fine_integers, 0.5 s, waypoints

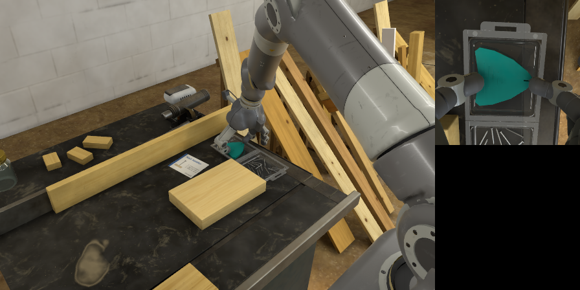R 722 -303 21, 30 -2 -95, -6 -100 0, 54, tips 0 -41 165, 30 95 176, 0 36 164, -30 95 176. Camera 33 389 676, 62 -55 -56, -67 -74 -1
72238,-30262,2135,30934,-867,4728,5400,0,-4095,16490,3034,9465,17642,0,3635,16426,-3034,9535,17604

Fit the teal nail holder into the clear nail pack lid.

72260,-30283,2666,30930,-869,4727,5792,0,-4378,16873,3034,9456,17648,0,3864,16864,-3034,9599,17613
